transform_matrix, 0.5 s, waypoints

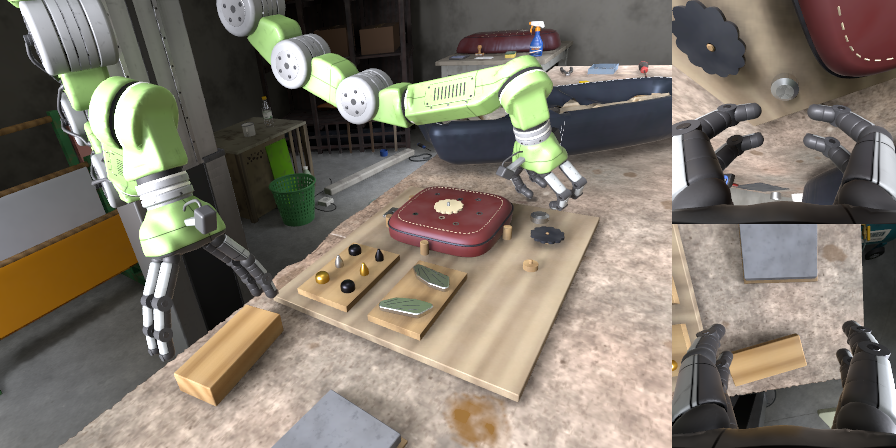R 482 -321 135, 31 -10 -94, -10 -99 7, 126, tips 18 -74 147, 18 74 147, -18 74 147, -18 -74 147. L 708 310 59, 18 32 -93, -87 49 1, 45, tips 18 31 131, 18 -30 130, -18 -30 131, -18 30 131. Base. Camera 899 -543 472, -59 66 -47, 78 61 -12
right matrix: 0.945 -0.097 0.313 0.482 -0.071 -0.993 -0.095 -0.321 0.321 0.068 -0.945 0.135; gripper: 0.126; thumb: 0.018 -0.074 0.147; index: 0.018 0.074 0.147; middle: -0.018 0.074 0.147; ring: -0.018 -0.074 0.147
left matrix: -0.457 -0.872 0.176 0.708 -0.810 0.490 0.322 0.310 -0.367 0.005 -0.930 0.059; gripper: 0.045; thumb: 0.018 0.031 0.131; index: 0.018 -0.030 0.130; middle: -0.018 -0.030 0.131; ring: -0.018 0.030 0.131
base: 0.000 0.000 0.000

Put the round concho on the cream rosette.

right matrix: 0.945 -0.097 0.313 0.481 -0.071 -0.993 -0.095 -0.321 0.320 0.068 -0.945 0.135
left matrix: -0.459 -0.869 0.182 0.709 -0.808 0.494 0.321 0.311 -0.369 0.000 -0.929 0.020; thumb: 0.018 0.030 0.131; index: 0.018 -0.031 0.131; middle: -0.018 -0.031 0.131; ring: -0.018 0.031 0.131
